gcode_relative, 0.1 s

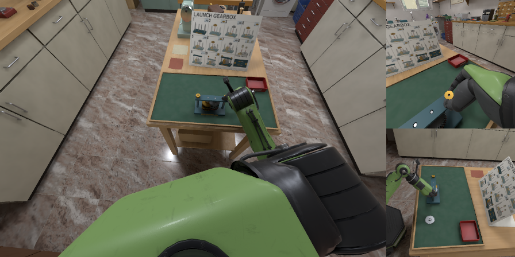R 481 -307 128, 52 24 -82, 28 -96 -10, 11, tips 15 29 124, 15 66 126, 6 43 74, -10 41 66. Base. Camera 109 -19 639, 43 -13 -89, -29 -96 0

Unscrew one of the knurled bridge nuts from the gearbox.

G91 G1 X0.7 Y0.0 Z-0.2 A-4.9 B5.9 C6.6 S0.0
M100 (thumb) 0.5 3.2 -1.1
M100 (index) 0.5 -3.1 -1.3
